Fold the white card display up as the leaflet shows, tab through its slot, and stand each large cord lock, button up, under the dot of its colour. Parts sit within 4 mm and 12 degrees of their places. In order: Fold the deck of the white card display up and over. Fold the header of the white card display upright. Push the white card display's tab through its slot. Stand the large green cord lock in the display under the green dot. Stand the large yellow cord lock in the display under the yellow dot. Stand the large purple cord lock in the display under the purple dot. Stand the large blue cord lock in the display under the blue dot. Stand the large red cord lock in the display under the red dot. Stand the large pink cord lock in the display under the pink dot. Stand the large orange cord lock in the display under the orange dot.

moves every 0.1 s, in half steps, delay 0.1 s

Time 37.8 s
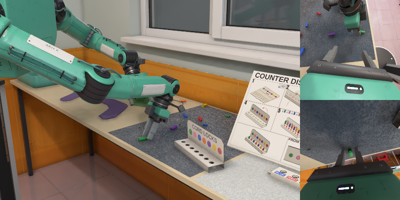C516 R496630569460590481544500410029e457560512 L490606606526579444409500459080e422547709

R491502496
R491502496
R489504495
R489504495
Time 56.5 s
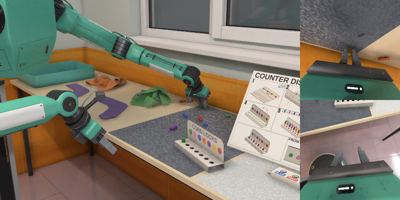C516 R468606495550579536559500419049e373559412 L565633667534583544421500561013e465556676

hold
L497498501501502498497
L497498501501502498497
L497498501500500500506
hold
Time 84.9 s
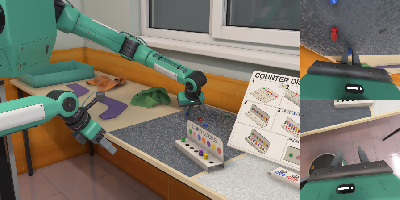C516 R468606495550579536559500419049e373559412 L540627630489583555402500480013e478554658

L499434470497546518497e513466509
L496442468499560523497e514464507
L496448461499566526497e513468502
L495454458500566524497e514470497
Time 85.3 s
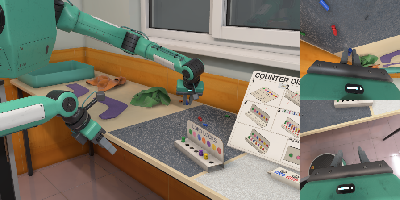C516 R468606495550579536559500419049e373559412 L540613624496583555401488511013e480547661

L495460455502566526497
L493464454505566525497
L492468448506566526506
L493470444507566525500
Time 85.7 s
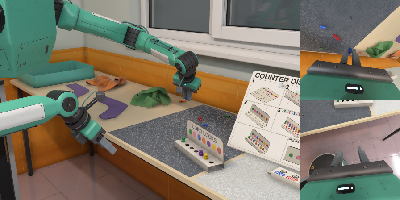C516 R468606495550579536559500419049e373559412 L539605615508583555421471554013e483541660

L492472441510566524500e521474473
L490476440512566525500e522472472
L490478440515564525500
L492480438515564525500
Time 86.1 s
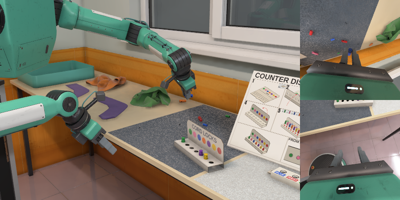C516 R468606495550579536559500419049e373559412 L538600603520582554461456581013e487536655

L493482437517564524500
L489486434520566524500
L489488434521564522500e520474453
L489490434523564523500
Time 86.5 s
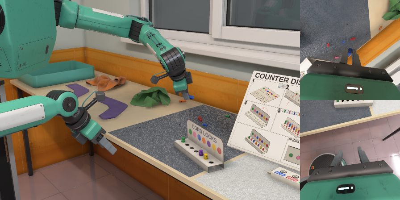C516 R468606495550579536559500419049e373559412 L536597590531580552509443582013e491532648

L492492434526562523500
L489496434527562521500
L489498434530562520500
L490500437532560520500
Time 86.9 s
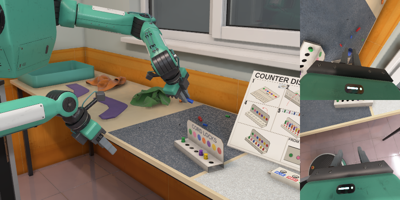C516 R468606495550579536559500419049e373559412 L534595576542576549551435557013e494527637

L493502437532560520500e511476435
L492506438535560519500
L490508440536558518500
L489512442538556519500
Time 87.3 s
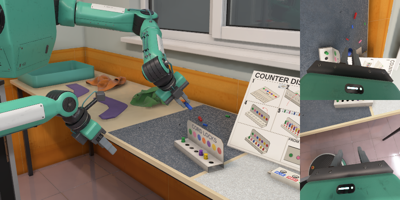C516 R468606495550579536559500419049e373559412 L532596563552572546576436512013e496523624

L493514444539556517500
L493518447541556518500
L492522448542554517500e495490433
L492524451543552515500e493488429
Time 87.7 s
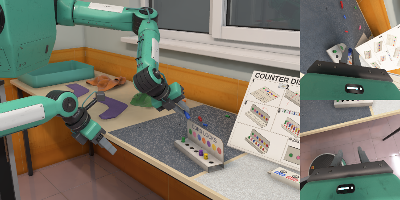C516 R468606495550579536559500419049e373559412 L531600550562566542579450463013e496521611

L494530457546552515500e489500434
L494536459549552514500e486508439
L495542465547550513500e484512438
L497544469544544511500e483516447
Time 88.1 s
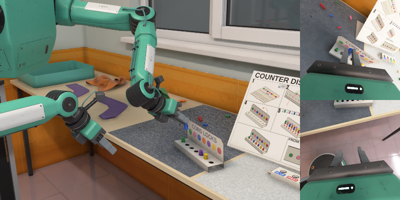C516 R468606495550579536559500419049e373559412 L530606541570560538561477424013e494520597

L510544482532532507500e487534469
L521542498518518505500e491548499
L528540512e495556518
L527532517e494550523
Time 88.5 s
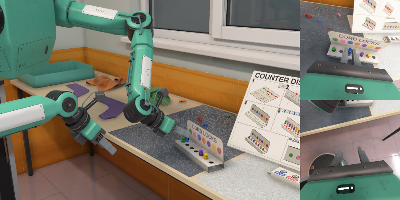C516 R468607495550579537559500419049e373559412 L531616536576556534541500409013e491526591

L516520511e495534514
hold
hold
hold
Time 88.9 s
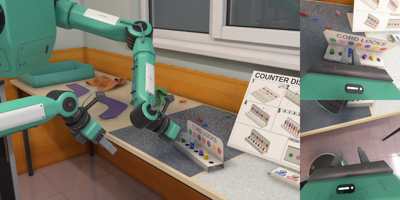C516 R468606495550579536559500419049e373559412 L535621538576556534541500409013e491533594

hold
hold
L498500503499502502500
L495502504499502504500
L497504505
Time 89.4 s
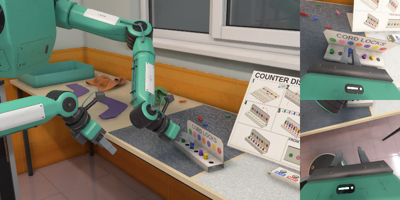C516 R468606495550579536559500419049e373559412 L535621538576556533540500408013e491533594

L498506503499500502500
L499508502
L499508502
L499508502
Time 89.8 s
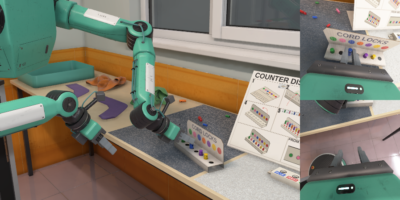C516 R468606495550579536559500419049e373559412 L535622538575558533540501408013e491533595

L499508502
L499508502
L499508502
L499508502
